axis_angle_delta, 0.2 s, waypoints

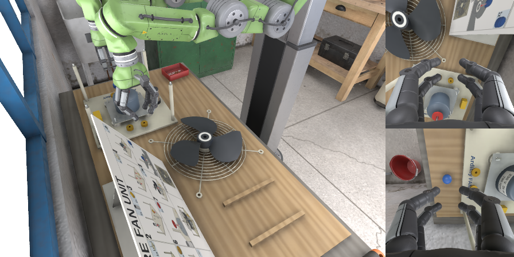R 663 -197 131, 0 -1 -100, 1 100 -1, 35, tips 18 -26 147, 18 26 147, -18 25 147, -18 -25 147. L 657 208 172, -3 16 -99, 98 18 0, 34, tips 18 25 146, 18 -25 147, -18 -25 146, -18 25 147. Base. Camera 782 766 630, -34 -63 -69, -88 47 1

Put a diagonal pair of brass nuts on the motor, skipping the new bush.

right position: 0.0 0.0 0.1; gripper: 3.5; thumb: 0.0 -0.1 0.0; index: 0.0 0.0 0.0; middle: 0.0 0.0 0.0; ring: 0.0 0.0 0.0
left position: 0.1 0.9 -2.1; rotation: 0.19 0.05 -0.98 3.6; gripper: 3.5; thumb: 0.0 0.0 0.0; index: 0.0 -0.1 0.0; middle: 0.0 -0.1 0.0; ring: 0.0 0.1 0.0
base: 0.0 0.0 0.0
